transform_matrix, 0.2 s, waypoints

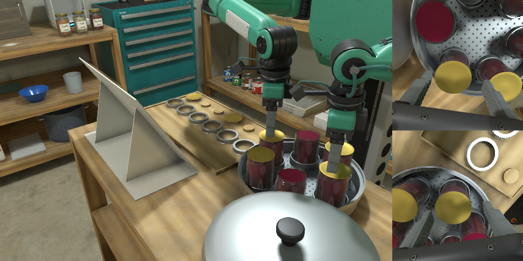R 576 100 920, 0 -1 -100, -73 -68 1, 79. L 577 288 919, 0 0 -100, -84 -54 0, 79. Base. Camera 1135 624 1326, -47 -74 -49, -83 56 -5
right matrix: 0.678 -0.735 -0.001 0.576 -0.735 -0.678 -0.008 0.100 0.005 0.006 -1.000 0.920; gripper: 0.079
left matrix: 0.536 -0.844 -0.004 0.577 -0.844 -0.536 -0.003 0.288 0.001 0.005 -1.000 0.919; gripper: 0.079
base: 0.000 0.000 0.000

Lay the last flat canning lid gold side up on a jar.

right matrix: 0.681 -0.732 0.003 0.559 -0.732 -0.681 -0.004 0.003 0.005 0.001 -1.000 0.920
left matrix: 0.540 -0.842 -0.002 0.558 -0.842 -0.540 0.007 0.205 -0.007 -0.002 -1.000 0.919
base: 0.001 -0.001 0.001
